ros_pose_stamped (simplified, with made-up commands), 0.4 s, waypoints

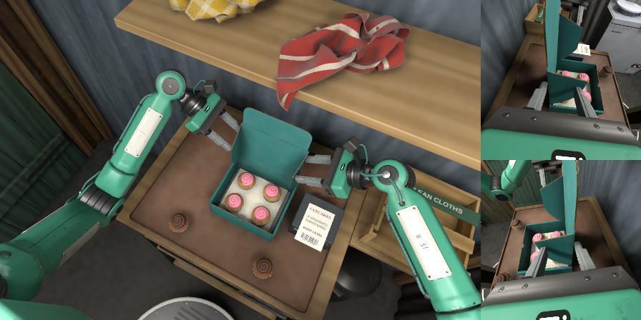R 651 -74 209, -4 82 -57, 100 7 3, 52. L 641 131 206, 3 -81 -58, -100 -2 -2, 52. Base. Camera 266 -96 901, 42 22 -88, 50 -87 1
right_pose: {position: {x: 0.6512, y: -0.0744, z: 0.2095}, orientation: {x: -0.598, y: -0.655, z: -0.325, w: 0.329}}
right_gripper: {position: 0.0518}
left_pose: {position: {x: 0.6414, y: 0.1311, z: 0.2063}, orientation: {x: 0.632, y: -0.624, z: 0.335, w: 0.313}}
left_gripper: {position: 0.0516}
base: {forward: 0.0000, left: 0.0000, turn_left: 0.000}

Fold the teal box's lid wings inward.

right_pose: {position: {x: 0.6113, y: -0.0725, z: 0.1971}, orientation: {x: -0.526, y: -0.714, z: -0.389, w: 0.250}}
left_pose: {position: {x: 0.6021, y: 0.1250, z: 0.1942}, orientation: {x: 0.564, y: -0.686, z: 0.398, w: 0.230}}
base: {forward: 0.0001, left: -0.0002, turn_left: 0.000}
